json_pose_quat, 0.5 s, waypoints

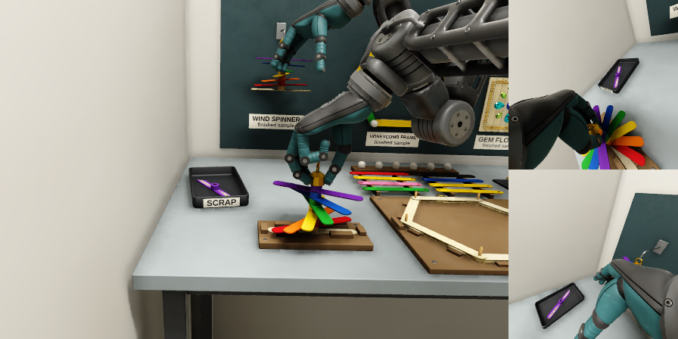R 465 -157 268, 29 26 -92, 67 -74 0, 96, tips 15 -12 123, 21 106 124, 4 106 125, -13 107 122. L 451 75 109, -1 1 -100, -97 25 1, 17, tips 16 -32 124, 24 -64 124, 6 -64 124, -10 -41 61. Camera 571 639 300, -3 -95 -31, -100 2 3
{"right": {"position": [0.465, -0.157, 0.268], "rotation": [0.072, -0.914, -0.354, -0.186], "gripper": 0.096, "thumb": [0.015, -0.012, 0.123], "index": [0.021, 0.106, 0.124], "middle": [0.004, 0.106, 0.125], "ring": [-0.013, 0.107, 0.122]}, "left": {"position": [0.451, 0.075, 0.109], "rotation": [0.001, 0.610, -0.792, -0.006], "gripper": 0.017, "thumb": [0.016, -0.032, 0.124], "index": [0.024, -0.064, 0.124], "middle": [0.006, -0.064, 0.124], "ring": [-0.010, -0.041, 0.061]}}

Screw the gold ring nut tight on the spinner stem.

{"right": {"position": [0.466, -0.158, 0.268], "rotation": [0.072, -0.914, -0.353, -0.186]}, "left": {"position": [0.452, 0.076, 0.110], "rotation": [0.006, 0.235, -0.972, -0.002], "gripper": 0.002, "thumb": [0.016, -0.049, 0.118], "index": [0.023, -0.055, 0.122], "middle": [0.006, -0.056, 0.121], "ring": [-0.010, -0.042, 0.056]}}
